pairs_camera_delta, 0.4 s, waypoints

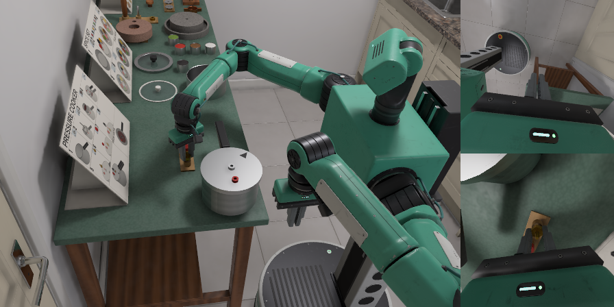R -149 6 1403, -5 73 68, -77 40 -49, 22. L 145 152 931, -5 73 68, -98 9 -17, 5. Camera 1874, 6 -74 -68

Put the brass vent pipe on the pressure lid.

R: position x=+21 y=-49 z=-63 rotation rx=+1.0 ry=-14.7 rz=-13.2 grip=-4 | L: position x=+0 y=+0 z=+0 grip=+3
